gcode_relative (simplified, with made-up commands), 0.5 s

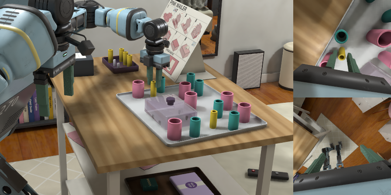R 360 -239 288, 0 0 -100, 0 -100 0, 110. L 383 514 59, 0 1 -100, 88 -48 -1, 31. Base. Camera 805 -1110 698, -25 89 -38, 96 28 2

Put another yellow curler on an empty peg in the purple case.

T2 G91 G1 X0.3 Y0.2 Z-6.0 A0.0 B0.0 C0.0 S19.3
